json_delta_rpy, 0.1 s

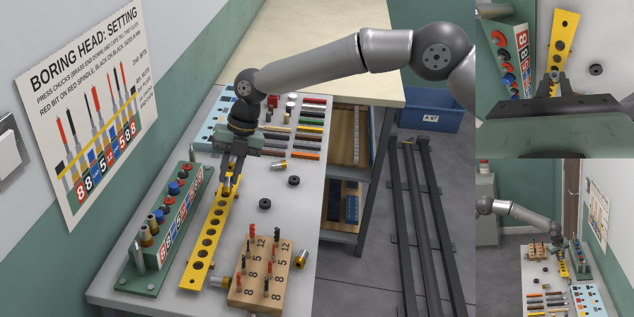R 728 -93 901, 19 26 -95, -93 -26 -26, 19. Base. Camera 525 651 1515, 19 -79 -59, -97 -22 -2

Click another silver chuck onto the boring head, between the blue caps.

{"arm": {"position": {"x": 16.6, "y": 18.5, "z": 7.7}, "rotation": {"roll": -8.0, "pitch": -2.8, "yaw": 2.4}, "grip": 0.00}}
